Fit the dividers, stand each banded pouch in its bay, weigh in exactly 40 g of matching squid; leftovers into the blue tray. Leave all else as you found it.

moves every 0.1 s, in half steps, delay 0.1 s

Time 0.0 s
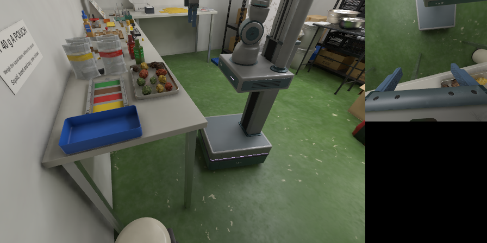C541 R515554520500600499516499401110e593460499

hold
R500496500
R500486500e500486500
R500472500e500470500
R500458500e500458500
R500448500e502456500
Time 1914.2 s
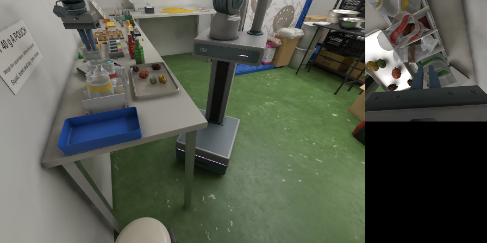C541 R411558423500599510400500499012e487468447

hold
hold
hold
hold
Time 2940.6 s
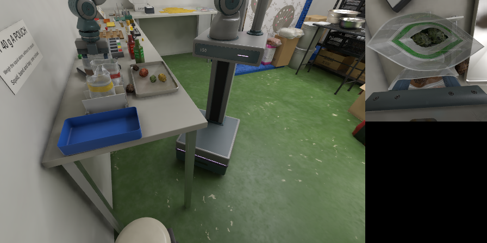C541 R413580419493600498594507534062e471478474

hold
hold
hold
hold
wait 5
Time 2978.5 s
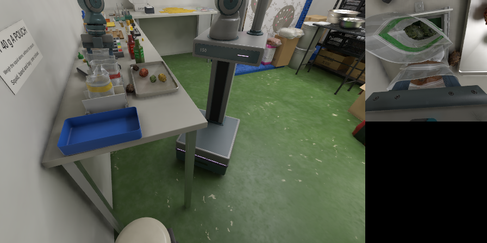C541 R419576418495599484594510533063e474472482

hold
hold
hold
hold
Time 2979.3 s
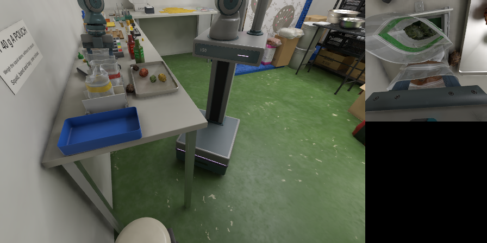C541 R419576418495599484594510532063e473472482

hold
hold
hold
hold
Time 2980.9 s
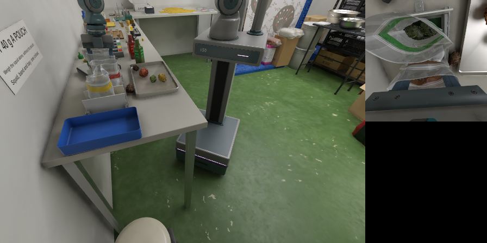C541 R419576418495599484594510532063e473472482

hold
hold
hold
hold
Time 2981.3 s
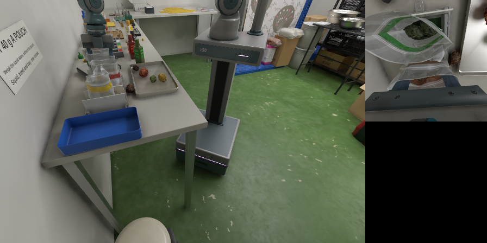C541 R419576418495599484594510532063e473472482

hold
hold
hold
hold
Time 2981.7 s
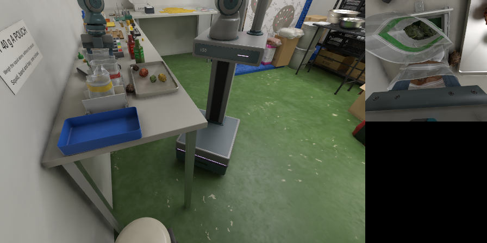C541 R419576418495599484594510532063e473472482

hold
hold
hold
hold
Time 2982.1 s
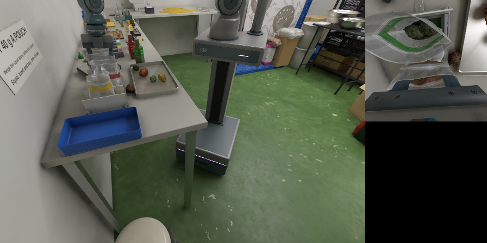C541 R419576418495599484594510532063e473472482

hold
hold
hold
hold
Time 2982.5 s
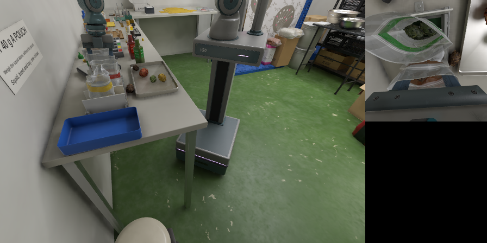C541 R419576418495599484594510532063e473472482

hold
hold
hold
hold
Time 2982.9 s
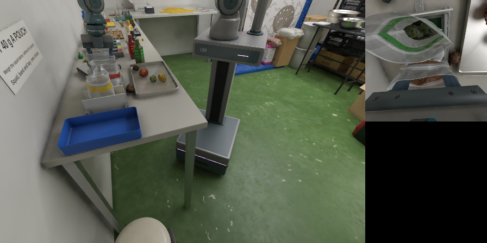C541 R419576418495599484594510532063e473472482

hold
hold
hold
hold
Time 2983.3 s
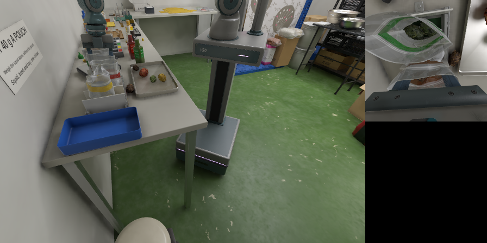C541 R419576418495599484594510532063e473472482

R500508500
R500516500
R500522500
R500522500
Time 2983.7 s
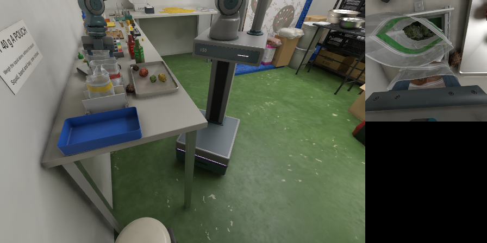C541 R419578418495599484594510533063e473473482

R499520502
R499518504
R498516506501500502500
R501516504
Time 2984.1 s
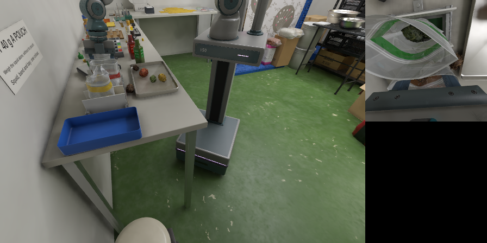C541 R418581419495599484594510532063e472475481

R501512502
R499504502502500501500
hold
hold
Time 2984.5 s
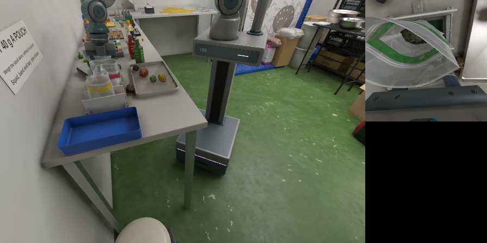C541 R419583419494599485594511533063e472475481

hold
R500500500
hold
hold
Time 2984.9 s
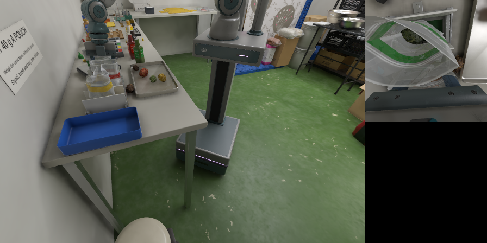C541 R419583419494599485594511533063e472475481

hold
hold
hold
hold
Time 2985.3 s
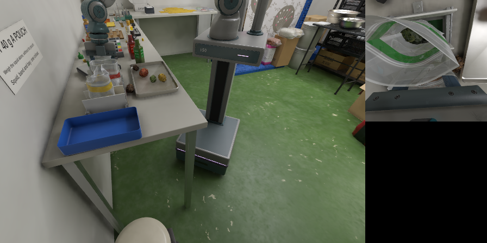C541 R419583419494599485594511533063e472475481

hold
hold
hold
hold
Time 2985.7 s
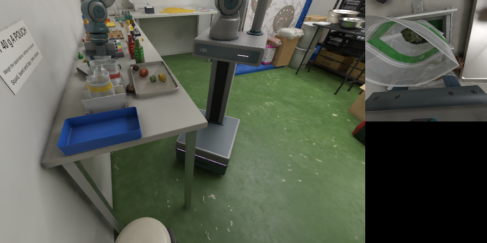C541 R419583419494599485594511533063e472475481

hold
hold
hold
hold
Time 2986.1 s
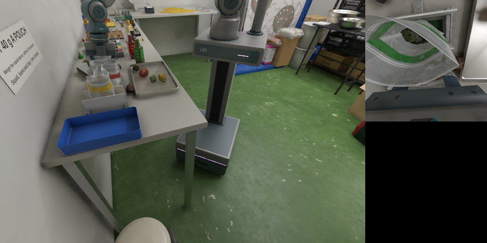C541 R419583419494599485594511533063e472475481

hold
hold
hold
hold
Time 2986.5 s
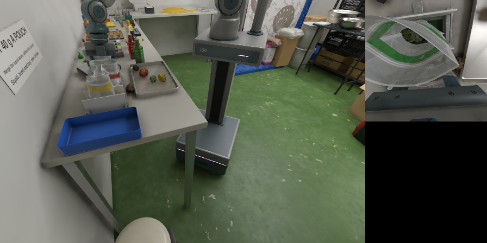C541 R419583419494599485594511533063e472475481

hold
hold
hold
hold
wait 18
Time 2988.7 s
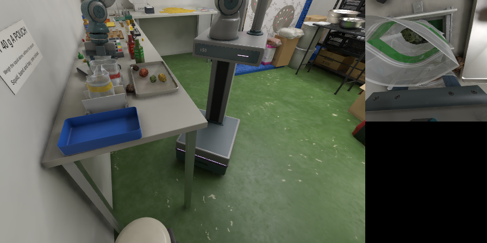C541 R419583419494599485594511533063e472475481

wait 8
R499510502504500501500
R499520502508500502500
R499526502510500503500
R497524503510500503500
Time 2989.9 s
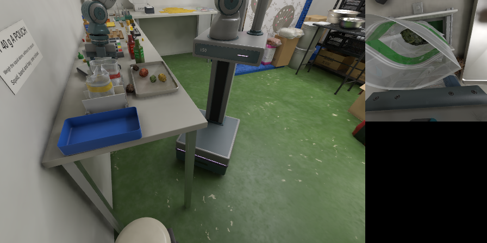C541 R418585420493599488594511533063e472476479

R497514503
R499504502
hold
hold
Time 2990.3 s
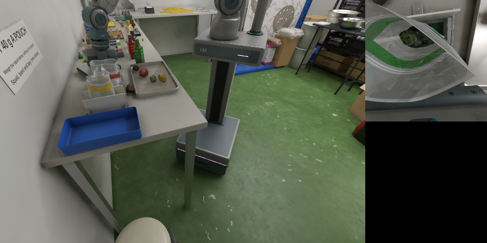C541 R418588420492599492594510534063e471477476

hold
hold
hold
hold
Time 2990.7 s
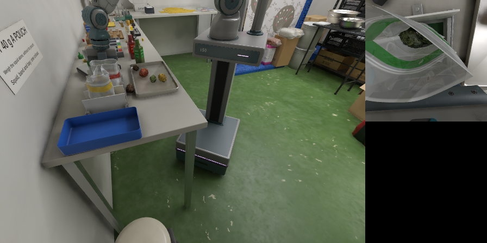C541 R418588420492599491594510534063e471477476

hold
hold
hold
hold
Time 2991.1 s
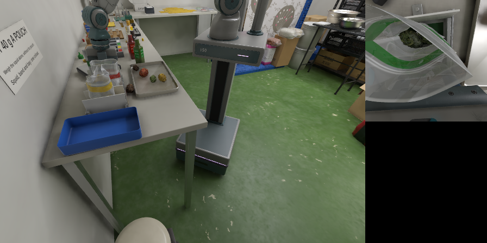C541 R418588420492599491594510534063e471477476

hold
hold
hold
hold
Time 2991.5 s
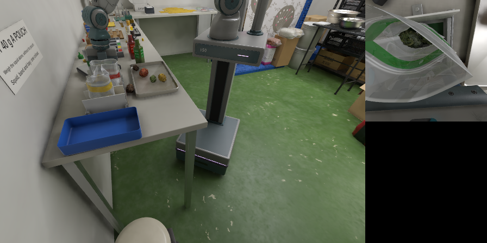C541 R418588420492599492594510534063e471477476

hold
hold
hold
hold
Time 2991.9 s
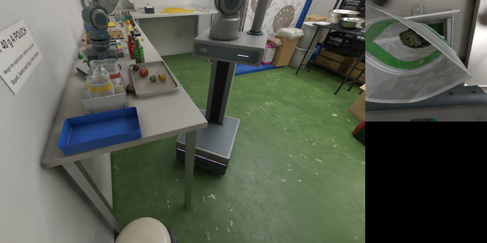C541 R418588420492599492594510534063e471477476

hold
hold
hold
hold
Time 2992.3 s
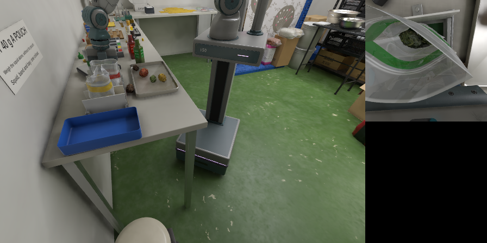C541 R418588420492599492594510534063e471477476

hold
hold
hold
hold
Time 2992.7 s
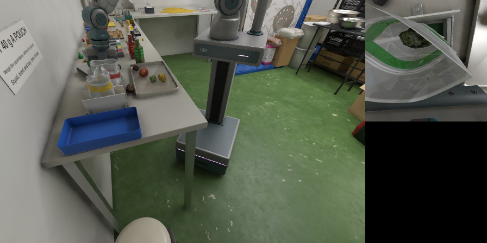C541 R418588420492599492594510534063e471477476

hold
hold
hold
hold
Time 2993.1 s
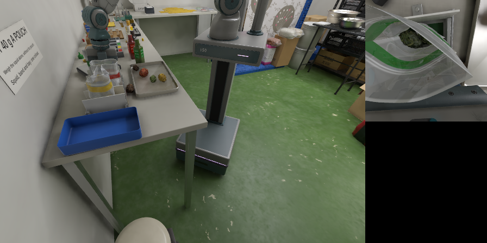C541 R418588420492599492594510534063e471477476

hold
hold
hold
hold
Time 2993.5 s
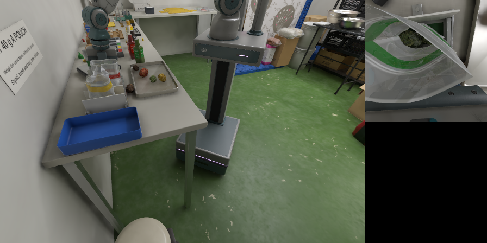C541 R418588420492599492594510534063e471477476

hold
hold
hold
hold
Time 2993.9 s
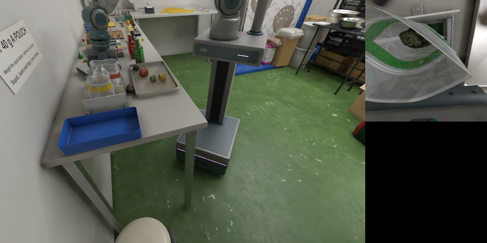C541 R418588420492599492594510534063e471477476

hold
hold
hold
hold
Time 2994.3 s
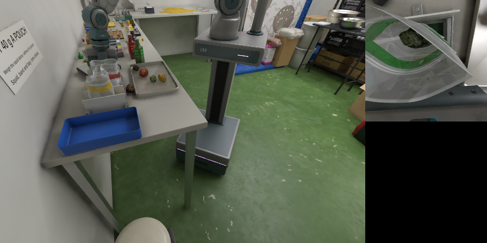C541 R418588420492599492594510534063e471477476

hold
hold
R500500500500500500496
hold
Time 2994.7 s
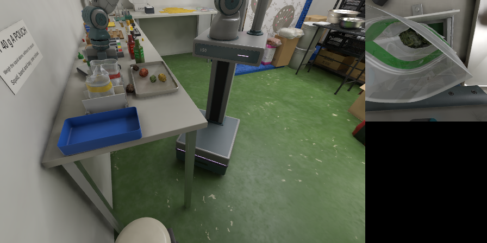C541 R418588420492599492594510534063e471477476

hold
hold
R500500500500500500497
hold
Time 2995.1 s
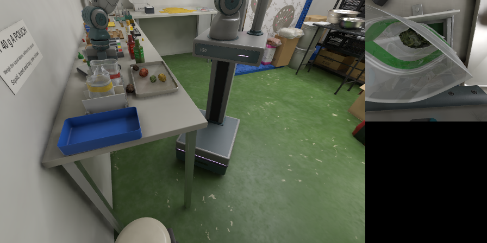C541 R418588420492599492594510534058e471477476

R500500500500500500495
hold
R500500500500500500497
hold
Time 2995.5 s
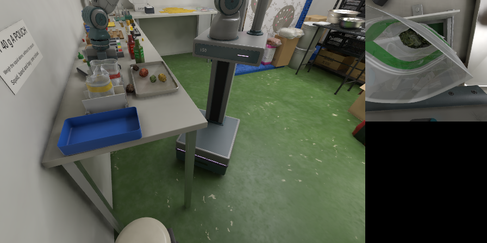C541 R418588420492599492594510534050e471477476

hold
hold
hold
hold
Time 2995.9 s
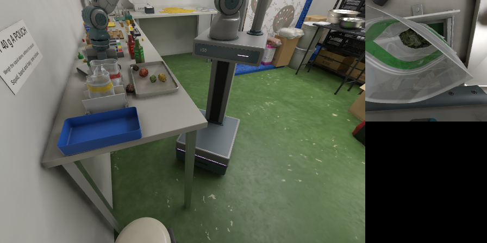C541 R418588420492599492594510534047e471477476

hold
hold
hold
hold
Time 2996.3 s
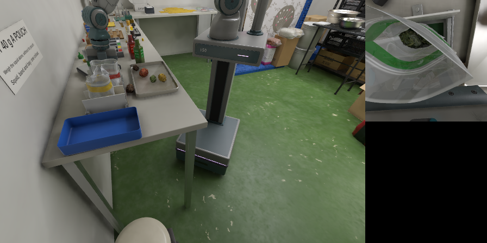C541 R418588420492599492594510534047e471477476

hold
hold
hold
R500494500
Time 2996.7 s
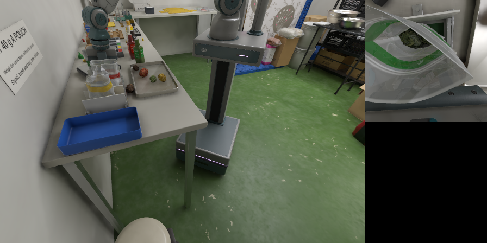C541 R418588420492599492594510534047e471477476

R500486500
R500482500
R499482502500500500490
R499484502500500500490
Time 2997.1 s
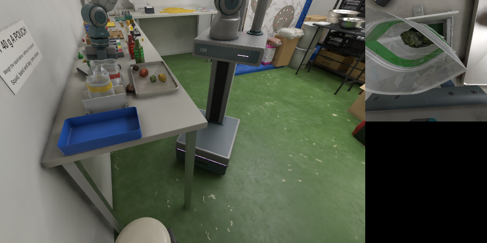C541 R418586420492599492594510534047e472476476

R501486502500500500490
R502490501500500500490
R500496500500500500490
R500500500500500500490
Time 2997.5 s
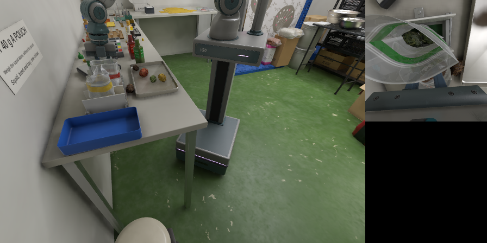C541 R418584420492599492594510534027e473474477

R500500500500500500492
hold
R500500500500500500503
hold
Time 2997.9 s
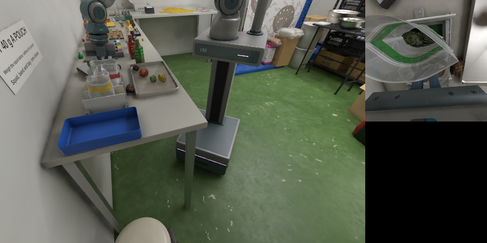C541 R418583420492599492594510533011e473474477

hold
hold
hold
hold
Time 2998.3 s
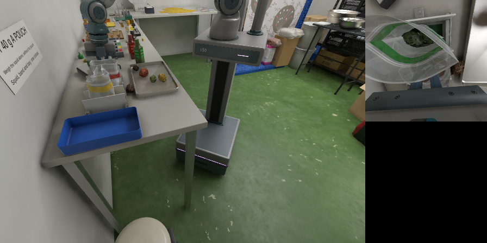C541 R418583420492599492594510533014e473474477

hold
hold
hold
hold
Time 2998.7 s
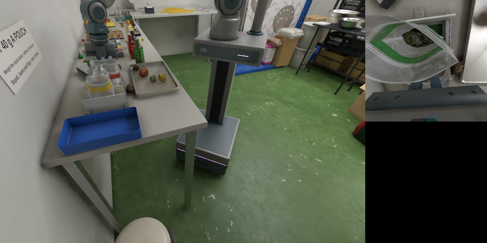C541 R418583420492599492594510533014e473474477

hold
hold
hold
hold
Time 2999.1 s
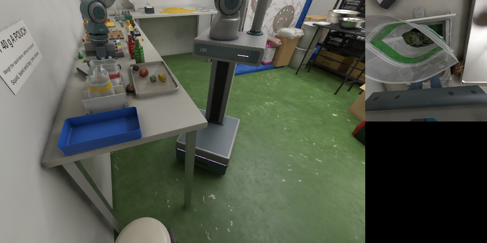C541 R418583420492599492594510533014e473474477

hold
hold
hold
hold
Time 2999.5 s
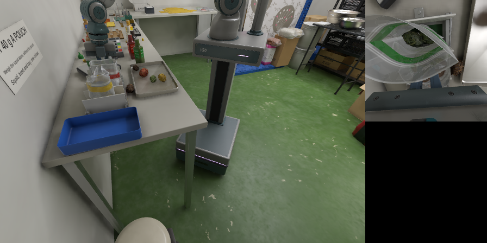C541 R418583420492599492594510533014e473474477

hold
hold
hold
hold
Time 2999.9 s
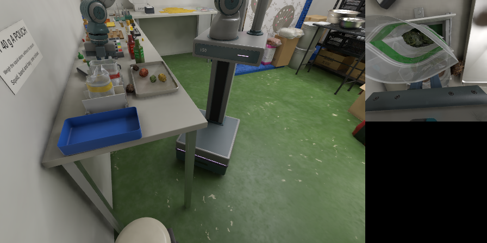C541 R418583420492599492594510533014e473474477

hold
hold
hold
hold
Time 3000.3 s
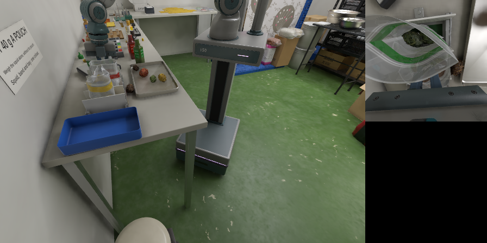C541 R418583420492599492594510533014e473474477

hold
hold
hold
hold
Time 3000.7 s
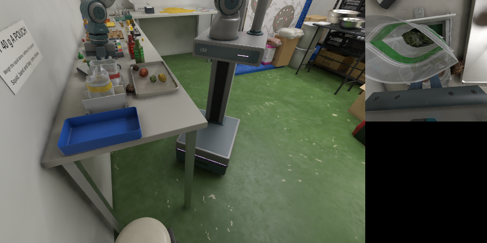C541 R418583420492599492594510533014e473474477

hold
hold
hold
hold
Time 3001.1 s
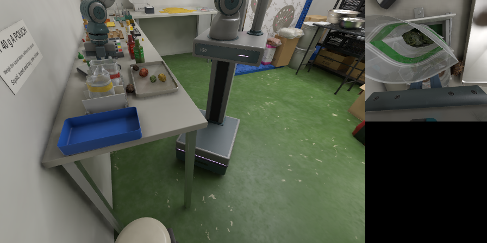C541 R418583420492599492594510533014e473474477

hold
hold
hold
hold
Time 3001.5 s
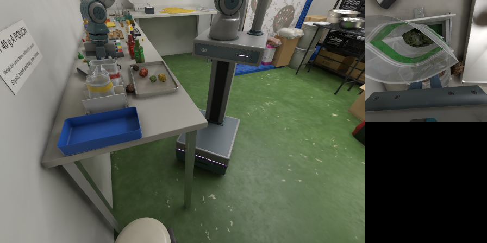C541 R418583420492599492594510533014e473474477

hold
hold
hold
hold
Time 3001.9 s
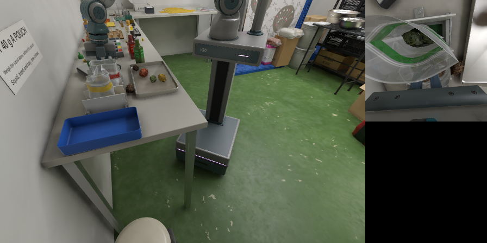C541 R418583420492599492594510533014e473474477

hold
hold
hold
hold
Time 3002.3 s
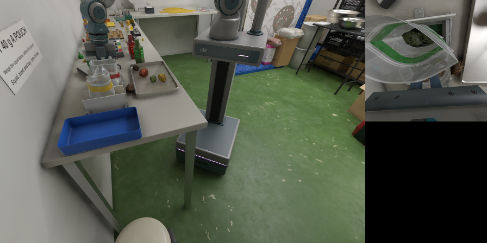C541 R418583420492599492594510533014e473474477

hold
hold
hold
hold
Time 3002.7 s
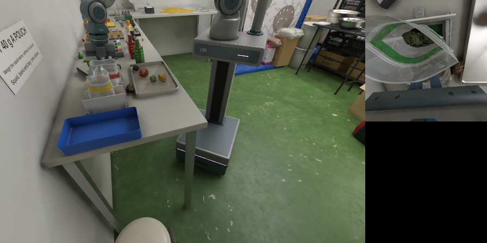C541 R418583420492599492594510533014e473474477

hold
hold
hold
hold
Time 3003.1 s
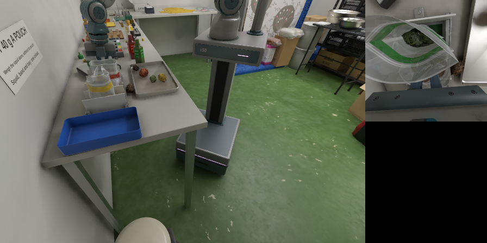C541 R418583420492599492594510533014e473474477

hold
hold
hold
R503498503500500500493
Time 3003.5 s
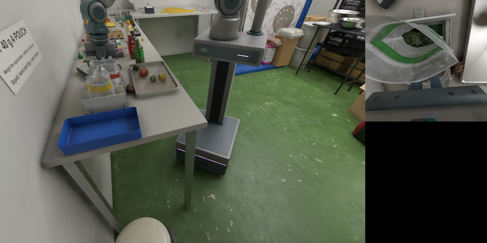C541 R418583420492599492594510533014e473474477

R508496509500500500493
R509494511
R509494511500500500495
hold
